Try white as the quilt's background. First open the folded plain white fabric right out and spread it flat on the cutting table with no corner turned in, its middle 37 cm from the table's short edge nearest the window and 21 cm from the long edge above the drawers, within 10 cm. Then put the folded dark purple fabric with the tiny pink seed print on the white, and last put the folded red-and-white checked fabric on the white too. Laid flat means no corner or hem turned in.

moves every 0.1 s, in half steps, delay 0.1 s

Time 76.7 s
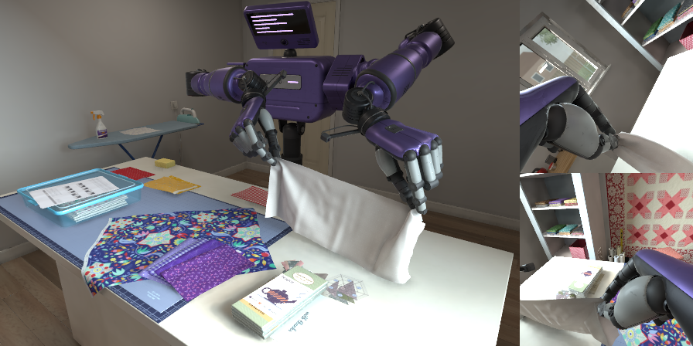C518 R510578528551577461439500421000t527582714i528606717m512579610r483575598l461573589e428528689 L599591460533591474472536589000t525433719i530409720m511421610r482425598l461427589e654487589

hold
hold
hold
hold
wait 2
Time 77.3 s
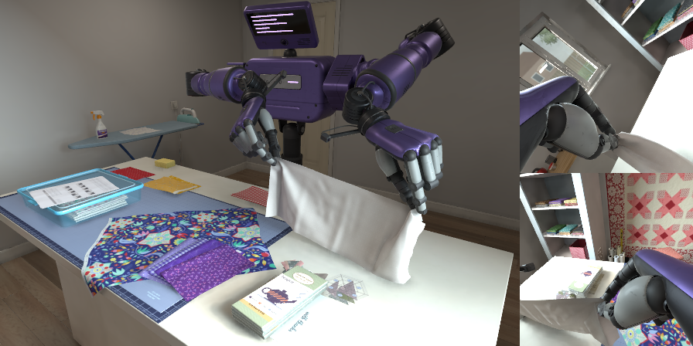C518 R510578528551577461439500421000t527582714i528606717m512579610r483575598l461573589e428528689 L599591460533591474472536589000t525433719i530409720m511421610r482425598l461427589e654487589

hold
hold
R512490489493500493500 L516478482
R525484473488500485500 L528460464
R529484466486500481500 L536450456
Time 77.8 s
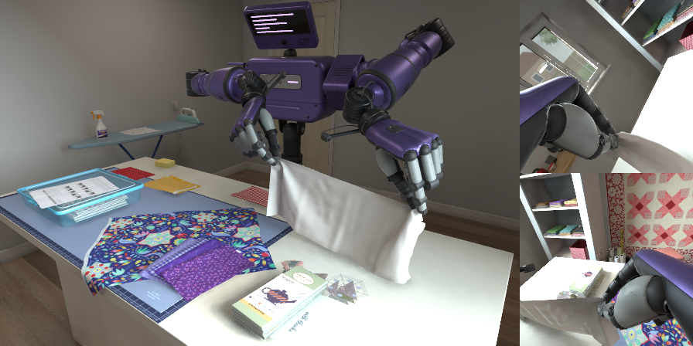C518 R511577527552575459439500421000t527582714i528606717m512579610r483575598l461573589e428529688 L600589459533591474472536589000t525433719i530409720m511421610r482425598l461427589e654487589

R529484466483502482500e527542489 L538454456
R532488469482502481500e528544490 L540460457
R540492469483502479500 L545470457
R547504471483504479500 L551494459
